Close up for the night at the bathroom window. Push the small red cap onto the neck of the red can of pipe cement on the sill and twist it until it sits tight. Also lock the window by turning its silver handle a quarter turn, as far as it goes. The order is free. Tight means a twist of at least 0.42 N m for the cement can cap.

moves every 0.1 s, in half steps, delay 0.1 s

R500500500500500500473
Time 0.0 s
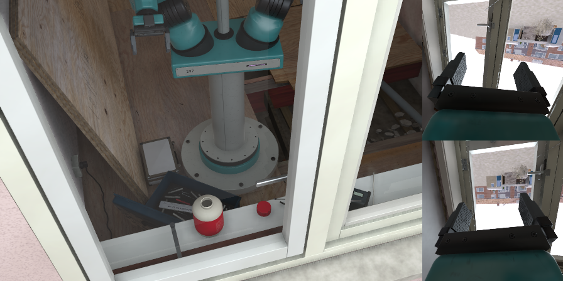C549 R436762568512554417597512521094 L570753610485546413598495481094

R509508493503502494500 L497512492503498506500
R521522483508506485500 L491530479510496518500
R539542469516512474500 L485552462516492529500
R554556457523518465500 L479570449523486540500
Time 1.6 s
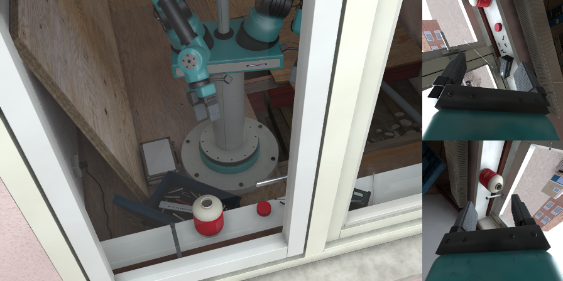C549 R480808533522581446555444438067 L553811567458561433533579552094

R564562450520542471500 L481566447524468546500
R562562450520544471500 L481566447524466544500
R560562450520544471500 L481566447522466544500
R562564450518544470500 L481566447522464544500
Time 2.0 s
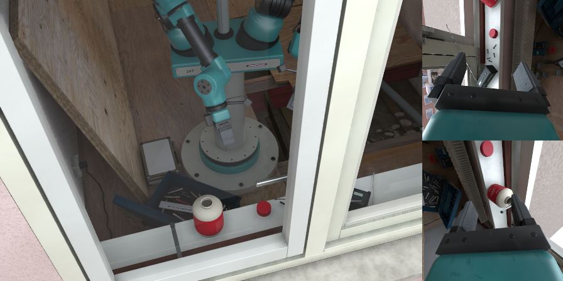C549 R494822521524584452518448417067 L549826555454558433490572569094

R559564452518544470500 L481566447522464544500
R557566453518544470500 L481566447520464543500
R554570457520546471500 L483568445518464543500
R548572460520544473500 L483566447518464543500
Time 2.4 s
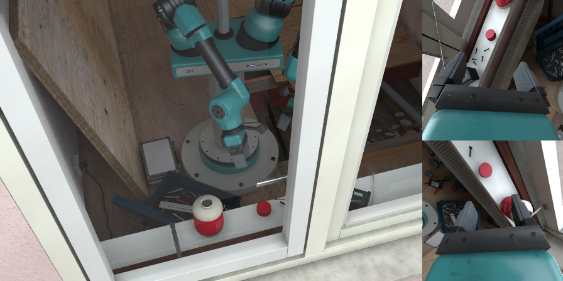C549 R507837511528585456477462410067 L545841544454553429449550570094

R544576462520544473500 L481570445518462543500
R539578465520546471500 L482570443516462545500
R532574470518542472500 L483564447513466540500
R523562477515534478500 L486552458509470534500
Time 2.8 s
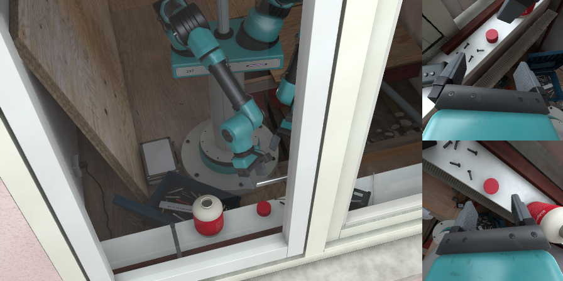C549 R517854503533585460442485420067 L541857531458548423419519556094

R516550484512526484500 L489542466506476527500
R512536490510518487500 L493530477505484519500
R507522493505512493500 L496520485502490512500
hold
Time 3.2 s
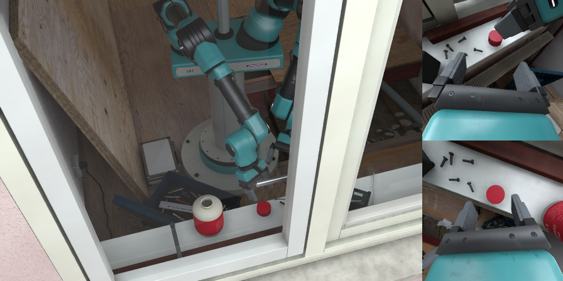C549 R520863500536585461428499431067 L539865525462545419410502543094

R500500500500500500500
hold
R500500500
R503508496
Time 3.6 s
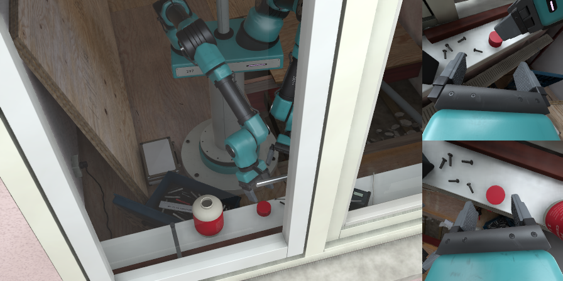C549 R520864499536585461426500432067 L539866524462543418409500542094

R503520490
R506536487
R511550481
R513552482
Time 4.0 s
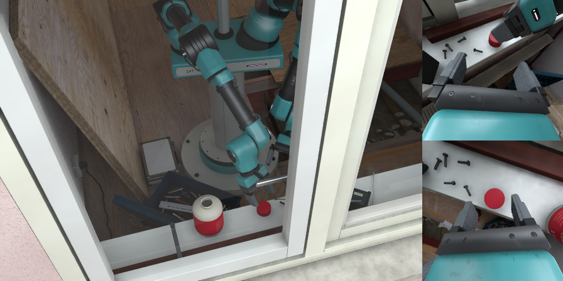C549 R521870497536585461427500432067 L539865525463544418409500542094

R512546484
R510534487
R507526491500500500460
R505516495500502500460
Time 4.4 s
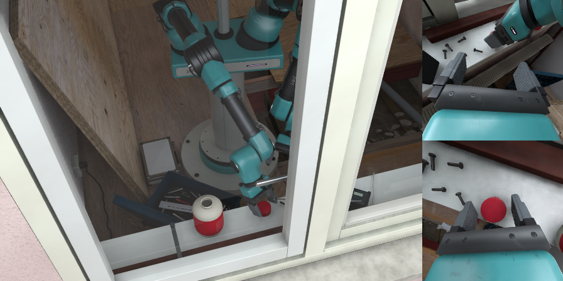C549 R524879494536585461427500432067 L539865525463544418409500542094

R502508498500502500460
R500504500500502500460
R500500500500502500460
R500500500500500500490
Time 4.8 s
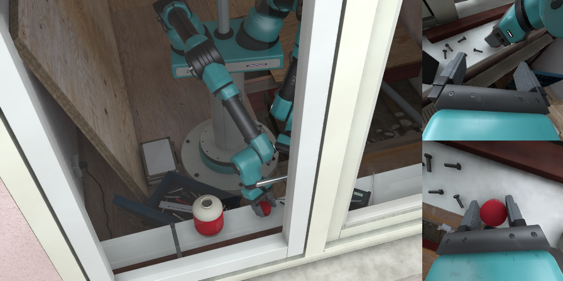C549 R524880493535585461426500433048 L539865525462544418409500542094

R500500500500500500490
R500502500500500500490
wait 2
R490480499500496500500
R480458495500490500500
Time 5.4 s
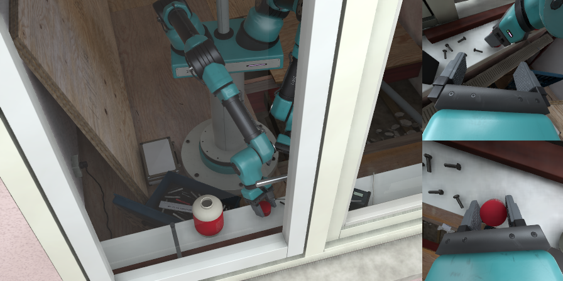C549 R524880493535585461426500433047 L539865525462544418409500542094

R471430492500486500500
R463414489500482500500
R459406488500480498500
R457408488502480498500
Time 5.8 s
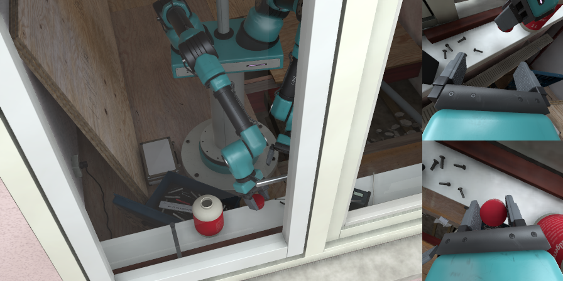C549 R517864491540585465434499425047 L539866525462544418409500542094

R453410487502480500500
R446416484500480500500
R434428481500480500500
R424442479500480500500
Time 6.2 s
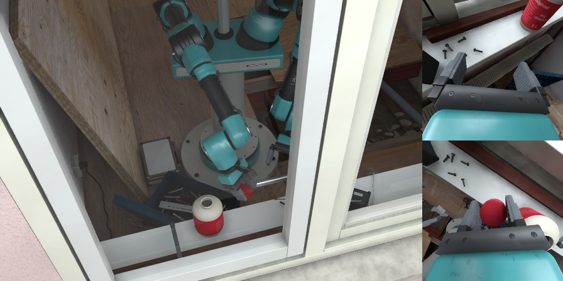C549 R506845488545585471446500416047 L539865525462543418409500542094

R414456478500480500500
R411468475500480500500
R422486479500482500500
R436496483500486500500
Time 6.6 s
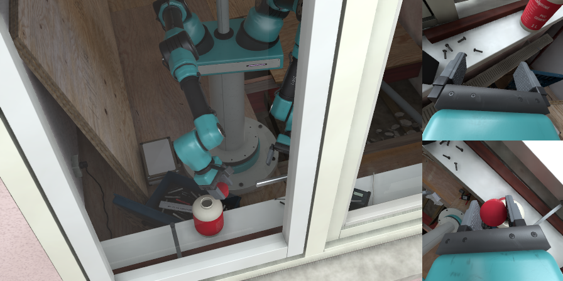C549 R489837484548585478458500409047 L539865525462544418409500542094

R455500488500492498500
R471502492500494500500
R484500496
hold
